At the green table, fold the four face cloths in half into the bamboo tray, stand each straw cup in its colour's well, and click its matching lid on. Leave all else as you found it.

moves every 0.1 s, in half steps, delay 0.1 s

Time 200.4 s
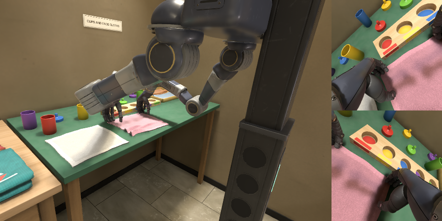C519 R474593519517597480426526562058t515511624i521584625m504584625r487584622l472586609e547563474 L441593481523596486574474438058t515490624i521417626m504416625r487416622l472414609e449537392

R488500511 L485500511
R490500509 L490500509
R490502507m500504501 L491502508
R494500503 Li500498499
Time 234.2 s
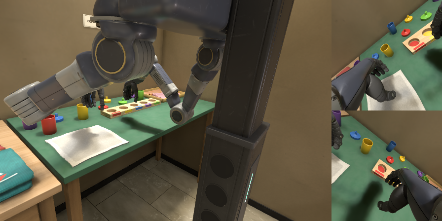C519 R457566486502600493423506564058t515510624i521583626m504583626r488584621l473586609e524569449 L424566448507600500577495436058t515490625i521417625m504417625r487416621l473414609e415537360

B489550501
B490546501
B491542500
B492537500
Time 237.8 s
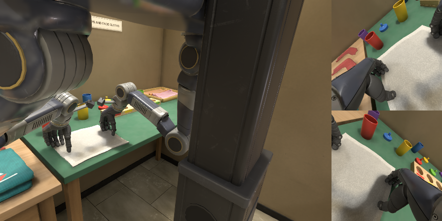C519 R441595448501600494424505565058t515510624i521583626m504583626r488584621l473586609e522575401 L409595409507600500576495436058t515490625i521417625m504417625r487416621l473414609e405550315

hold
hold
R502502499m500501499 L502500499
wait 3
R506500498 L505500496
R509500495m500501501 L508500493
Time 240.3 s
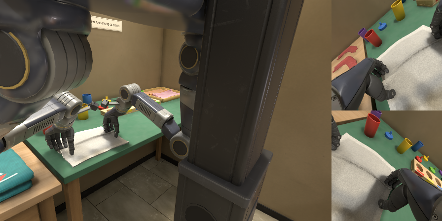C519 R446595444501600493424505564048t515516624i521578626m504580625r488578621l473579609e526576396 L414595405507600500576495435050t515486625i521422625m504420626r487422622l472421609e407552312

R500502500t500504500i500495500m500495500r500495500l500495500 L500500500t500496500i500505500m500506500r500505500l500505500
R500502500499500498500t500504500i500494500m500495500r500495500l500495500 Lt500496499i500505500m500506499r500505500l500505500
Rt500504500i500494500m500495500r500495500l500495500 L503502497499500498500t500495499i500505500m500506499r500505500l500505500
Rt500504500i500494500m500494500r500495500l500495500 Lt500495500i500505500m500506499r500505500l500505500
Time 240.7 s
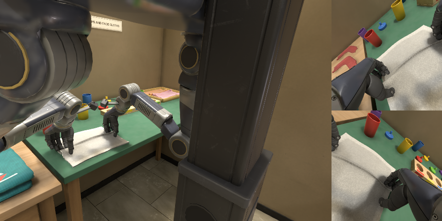C519 R445595444502600493424506564040t515520624i521573626m504577626r488572621l472573609e525576397 L413595405507600500576494435041t515481624i521428625m504423626r487428622l472427609e406551313

R503502497497500497500t499504500i500494500r500495500l500495500 L503500497497500497500i500505500r500505500l500505500
Rt499504500i500493500m500499500r500495500l500495500 Lt500497500i500505500m500505500r500505500l500505500
R505502496t500504500i500493500r500495500l500495500 L503500497t500496500i500506500m500505500r500505500l500505500
Rt500505500i500493500r500495500l500495500 L505502496t500495500i500506500m500505500r500505500l500505500
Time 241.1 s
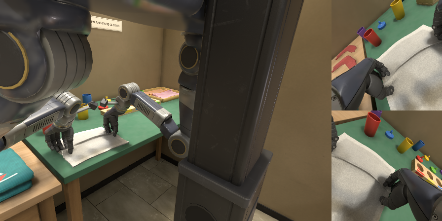C519 R445595444503600492424507564030t515525625i521565626m504576626r488565622l472566609e525576397 L414595405509600498576492435031t515476624i521434626m504427626r487435622l472434609e406551313

R506502495497500500500t500505500i500492500r500495500l500495500 L506502495499500498500i500506500m500505500r500505500l500505500
R506502495t500505500i500493499r500495500l500495500 L506502495t500496500i499507500m500506500r500505500l500505500
R506504495497500497500t500505500r500495500l500496500 L507502496499500498500t500495500i499507500r500505500
R506504495t500505500 L509502495i500506499m500503499
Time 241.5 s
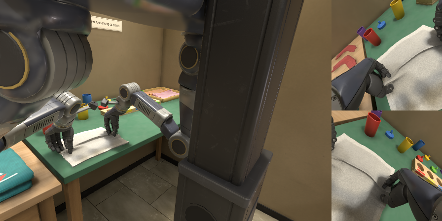C519 R446595444503600491424508564023t515530625i521559626m504577626r488560622l472560609e525576397 L414595404509600498576492435022t515472624i521439626m504429626r487440622l472440609e406551313

R508504493t500505500 L508502493497500497500t499495500i500503499m500501499
R508504493497500497500t500501499m500499499r500503500l500504500 L506502495t499495500
R506504495t501514495i499489497m500494499l500503500 L506502495t500495500m500501500
R506504495t503527488i499482493m500489498r500502500 Lt501492498i500505499m500503500
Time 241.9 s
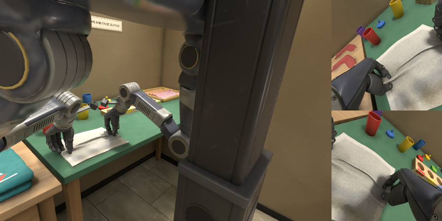C519 R447595443504599491424509564018t515535624i521558626m504578625r488559622l472561609e525576397 L415595404510599497576491435016t515466625i521443626m505428625r487443622l472441609e406552313

Rt505534482i498478490m500487497 Lt503478491i499514495m500508498
Rt504526485 Lt504466482i499522490m500513496l500501500
Ri497481490m500494498r500498500l500498500 Lt505467481i498522490m500513496
Rt506513493i497485493 Lt505468483r500501500
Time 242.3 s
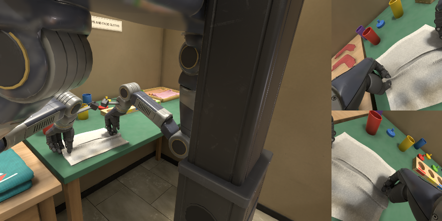C519 R447595443505599490424510564000t513558615i522547622m504565623r488560622l472562609e525576397 L415595403510599497576490435004t514460623i519444625m505437623r487443622l472441609e407552313

Rt506511494i498487494r500498500l501498500 Lt505470484m500504499r500502500l500501500
Rt503480509i500510503m500500503r500498500l501498500 Lt503473487i497521491l500502500
Lt502476489i496520492m500503500r500502500
Rm500499502 Lt502479491i496518493m500502500
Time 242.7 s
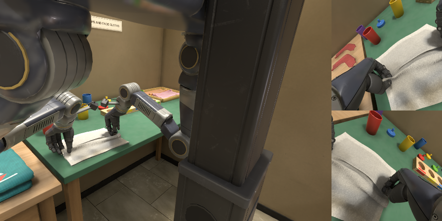C519 R447595443505599490424510564000t511550619i521550623m504564625r488557622l473559609e525576397 L415595403510599497576490436001t516458623i526445626m504438623r487445622l472443609e407552313

Rt504487505m500497501 L502500499t502480491r500502500l501502500
Rm500496500 Lt503479491m500504499
Rm500495500
Rm500495500 Li495517493
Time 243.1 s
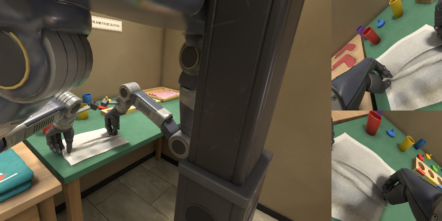C519 R447595443505599490424510564005t515539624i521556625m504561625r488557622l473558609e525576397 L415595403511599497576490435001t514457623i525445626m504438624r487447622l473445609e407552312

Rt501501500m500499500r500498500l500499500 Li495518493r500501500
Rt502514495i499494498m500497498r500497500l500497500 Lt503484493i496516494m500503499l500501500
Rt503523490i499489496m500494497 L499500498t503489496i497513496m500501500
Rt502517493i499492497m500495498 Lt503493498i498511497m500500501
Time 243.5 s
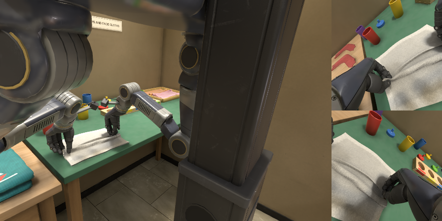C519 R447595443505599490424510564000t515546622i521554624m504559624r488554622l473556609e525576397 L416595403511599497576490435001t513458623i522445627m504438624r487447622l473446609e407552312

Rt502510496i500493497m500497499 Lt503494498r500501500
Rt502506498i500494498r500499500l500499500 Lt503495499i499509497l500501500
Rt502504499i500495498m500501500 Lt503495499r500502500
R500500500t501501500i500497499 Lt503496499i499506498m500499500l500501500
R497500503t501500500m500501501 Lt503497499
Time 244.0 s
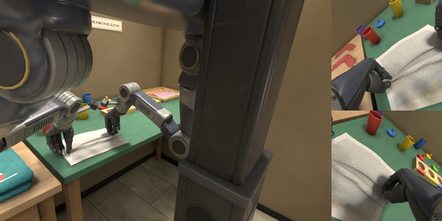C519 R447595443505599490424510564000t515547622i521555625m504557624r488553622l473555609e525576397 L415595403511599497576490436003t512461624i522447626m504439625r487448622l473447609e407552312

R492500507t501499500i500498499m500502501
R489500509t501499501i499499500 Lt503497500
R488500511t501499501 Lt503497500i499505499
R486500512
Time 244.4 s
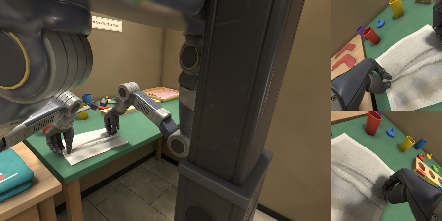C519 R446595444505599490424510564000t515543623i521554624m504557624r488553622l473555609e524576398 L415595403510599497576490436003t512462624i522448626m504438625r487450622l473447609e407552312

R485500513r500499500l500499500
R485500513t500501499m500501501
R486500512
R485500510500500500500 Lt503498500
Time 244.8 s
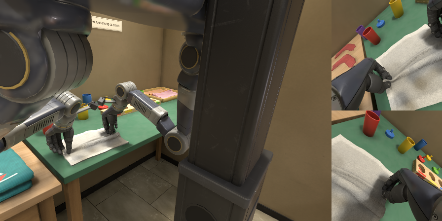C519 R442595447505599490424510564000t515542624i520554625m504557624r488552622l473554609e520575402 L415595403511599497576490436004t512461624i521447626m504438625r487450622l473447609e407552312

R485500510t500500501
R488500511i501501501
R489500509
R492500507m500501501r500499500l500499500
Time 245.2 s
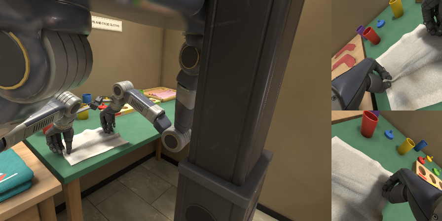C519 R439595449505599490424511564000t515541624i521554625m504557624r488552622l473554609e518574404 L415595403510599497576490436004t512462625i521447626m504438625r487450622l473447609e407552312

R494500505i500499500
Rm500501501r500498500l500499500
hold
Rt500502499m500501501l500499500
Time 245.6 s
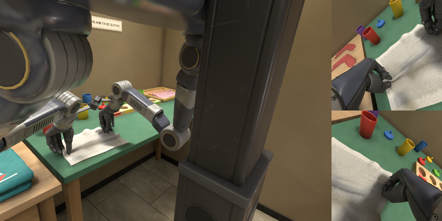C519 R438595451505599490424511564000t515540625i521552625m504556624r488550622l472553609e517574405 L415595403510599497576490436004t512462625i521447626m504438625r487450622l473447609e407552312

hold
R500500500
R497500503
R494500505
R491500508
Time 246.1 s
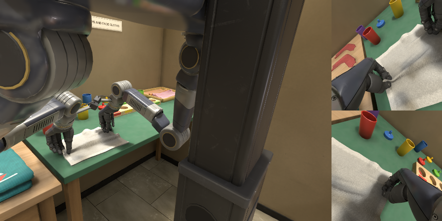C519 R437595451505599490424511564000t515541624i521552625m504555624r488550622l472552609e516574406 L415595403510599497576490436004t512462625i521447626m504438625r487450622l473447609e407552312

R491500508
R492500507i500501500
R495500504
hold
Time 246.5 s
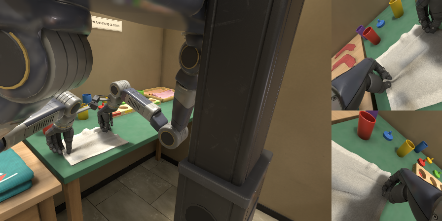C519 R435595453505599490424511564000t515541624i521552625m504555624r488550622l472552609e515573407 L415595403510599497576490436004t512462625i521447626m504438625r487450622l473447609e407552312

hold
R501500502
hold
R501498502t500498500i500503501m500505501r499503501l499503501
R502494499t500486502i500514502m500514502r499513502l497512502
R502490499501500502500t500474501i501524501m500524501r500524501l499527501
R502488499t500473500i500525500m500519501r500526500l501528499
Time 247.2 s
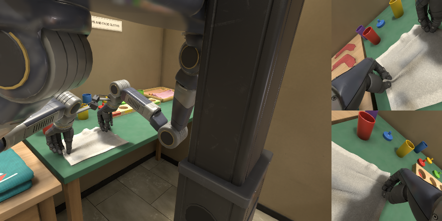C519 R435595453505599490424511564006t515537625i521557626m504560625r487554623l471556610e515573408 L415595403510599497576490436004t512462625i521447626m504438625r487450622l473447609e407552312

R502490499501500502500i499522498m500519499r501516499l502520498
Ri499515498m500513499r500510499l502509498
R503496497501500502500i499510498m500505499r500506499
R506498495503500503500i500500501m500499500
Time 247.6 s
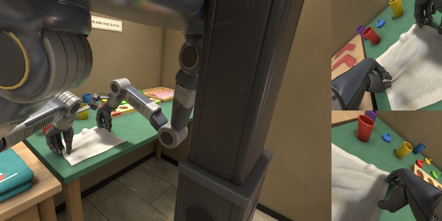C519 R435593453504600491424509564061t515511625i521587625m504586625r487581622l472585609e515573407 L415595403510599497576490436004t512462625i521447626m504438625r487450622l473447609e407552312

R509498492i500496501
R512500489501500502500i501495501
R514500488i500496500
R515500487i500498500m500499500
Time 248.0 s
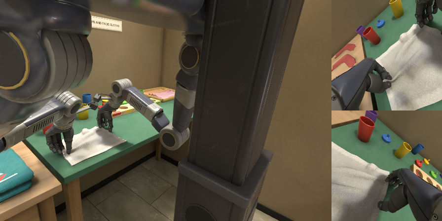C519 R437593451502600493424507564059t515510625i521584625m504584625r487584622l472586609e518574405 L415595403510599497576490436004t512462625i521447626m504438625r487450622l473447609e407552312

R515498487501500502500
R516500488
R515500490
R512498489
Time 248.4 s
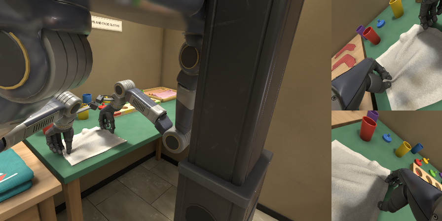C519 R440593449502600493424506564058t515510625i521583625m504583625r487584622l472586609e521575402 L415595403510599497576490436004t512462625i521447626m504438625r487450622l473447609e407552312

R509498492
hold
R502500499
hold
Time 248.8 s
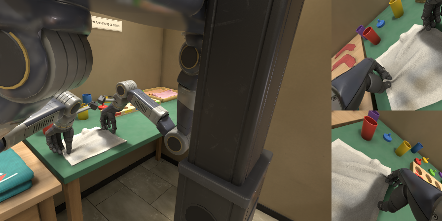C519 R441593448502600493424506564058t515510625i521583625m504583625r487584622l472586609e521575401 L415595403510599497576490436004t512462625i521447626m504438625r487450622l473447609e407552312

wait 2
R502502499
R502506499
R503508497
R503508497
R503508497
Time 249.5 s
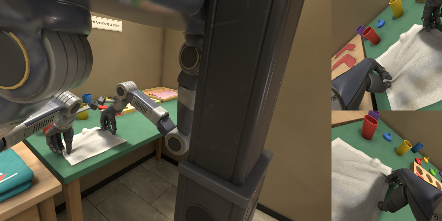C519 R441594447502600493424506564058t515510625i521583625m504583625r487584622l472586609e522575400 L415595403510599497576490436004t512462625i521447626m504438625r487450622l473447609e407552312

R503506497
hold
R502502499
hold
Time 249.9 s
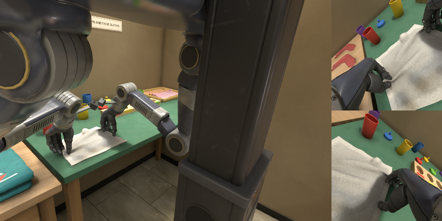C519 R442595447501600493424505564058t515510625i521583625m504583625r487584622l472586609e523575400 L415595403510599497576490436004t512462625i521447626m504438625r487450622l473447609e407552312

Rm499500501
R502500499
R502496499i500501500
R502494499
R498492501
R496492501m500499500
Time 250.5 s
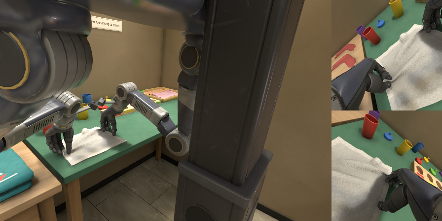C519 R442594447502600493424506564059t515510625i521584625m503584626r487584622l472586609e522575400 L415595403510599497576490436004t512462625i521447626m504438625r487450622l473447609e407552312

R493494504
R491498505i500499500m501500500
R493500504
R497504503
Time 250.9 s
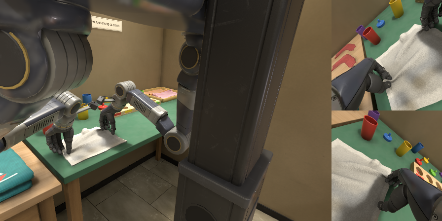C519 R440593448502600493424506564058t515510625i521583625m504583626r487584622l472586609e520575402 L415595403510599497576490436004t512462625i521447626m504438625r487450622l473447609e407552312

R498508501
R500508500
R502504499
hold
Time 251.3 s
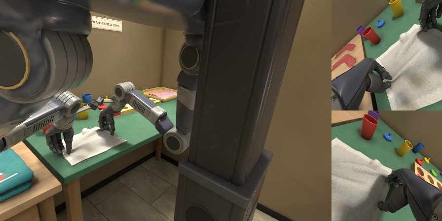C519 R439595449502600493424506564058t515510625i521583625m504583625r487584622l472586609e521575402 L415595403510599497576490436004t512462625i521447626m504438625r487450622l473447609e407552312

Ri500501500
Rm499501500
hold
R505502496
R509502495
R510502494
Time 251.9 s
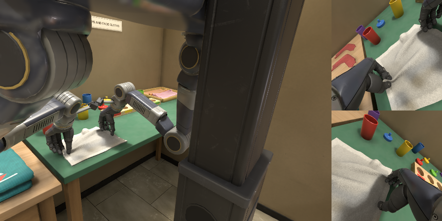C519 R439595448501600493424505564059t515510625i521584625m504584625r487584622l472586609e521575401 L415595403510599497576490436004t512462625i521447626m504438625r487450622l473447609e407552312

R512502492i501500500
R515502490
R516502488t501503500i500498500m500499500r500496500l500496500
R516502488t501508499i499495500m500497499
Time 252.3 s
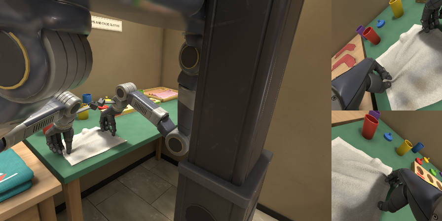C519 R441595447501600494424505564060t515510625i521585625m504586625r487584622l472586609e523575400 L415595403511599497576490436004t512462625i521447626m504438625r487450622l473447609e407552312

R516502488t501511499i499494500m501496500
R516502488t500508499i500495500m501495500r500497500l500498500
R514502488t500503500i500496500m500494500r500496500l500496500
R514502488r500495500l500495500
